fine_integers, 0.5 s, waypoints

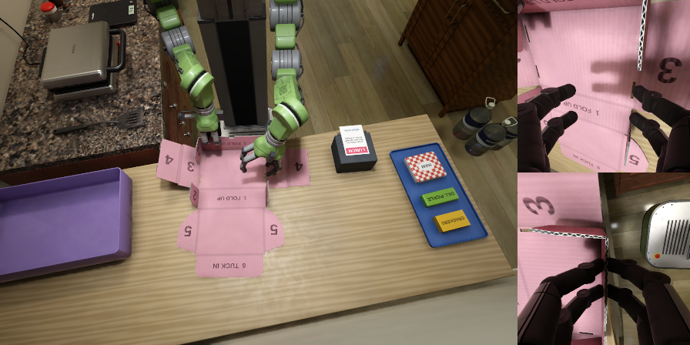R 448 -69 57, 12 0 -99, -99 0 -12, 0, tips 18 -4 145, 18 8 145, -18 6 146, -18 -5 145. L 570 80 75, 10 -39 -92, 4 92 -38, 65, tips 19 40 146, 18 -41 146, -18 -40 147, -18 41 146. Base. Camera 987 109 897, -43 -3 -90, 3 100 -4
44829,-6864,5685,-21665,21577,-1285,0,1782,-432,14530,1842,763,14463,-1842,648,14555,-1842,-537,14541,56990,7956,7496,237,29787,-5981,6497,1882,4046,14623,1842,-4050,14644,-1842,-4046,14662,-1842,4107,14641,0,0,0

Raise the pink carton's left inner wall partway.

44773,-6957,5167,-21750,21597,-1257,43,1734,2465,12532,1942,-3440,11160,-1742,-3660,11055,-1742,3660,11142,56519,14361,9351,308,30311,-7276,6546,1882,4068,14625,1842,-4059,14647,-1842,-4132,14652,-1842,4050,14641,8,11,2
